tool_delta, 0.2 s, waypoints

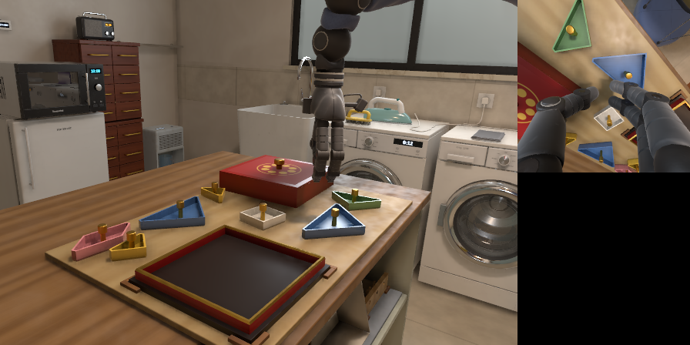R 143 232 831, 0 100 -1, 8 -1 -100, 17, tips 0 -20 176, 15 19 178, -15 19 178. Camera 352, 1 28 96, 100 -3 0

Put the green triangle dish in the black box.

R500500506500500495501t500500500i500500500m500500500
